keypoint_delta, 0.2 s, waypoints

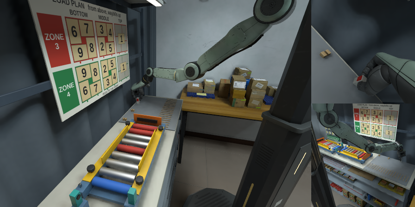R -137 478 1143, 4 98 20, -99 0 17, 5, tips 19 38 148, 22 72 150, 8 53 82, -13 48 73. Base. Camera 1385, 1 41 91, 100 -2 0

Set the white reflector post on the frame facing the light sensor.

R509489488489500504498499501t501512497i501489496m500500497r500501497
